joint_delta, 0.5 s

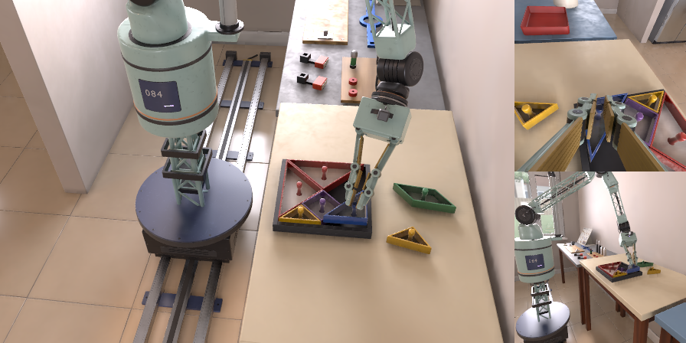R joints -69 56 106 104 -50 -24, 535 626 90, 71 -24 -66, -32 -95 0, 14. Torso joints 187. Camera 1414 556 1015, -71 -14 -69, -16 99 -4

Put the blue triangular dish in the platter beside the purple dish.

R500509497495502507486
